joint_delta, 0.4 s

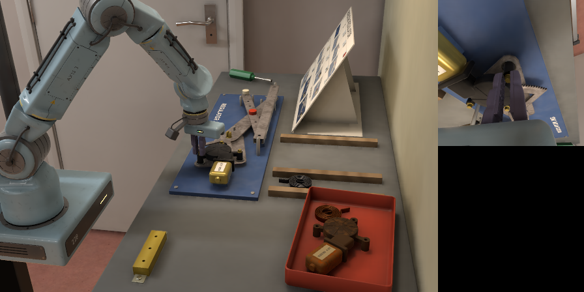R joints -9 33 33 117 -40 44 -25, 427 246 56, 0 0 -100, -96 27 0, 9. Torso joints 572. Base. Camera 769 -1007 727, -19 87 -46, 98 20 -4

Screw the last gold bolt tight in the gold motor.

R392477363495627468939491
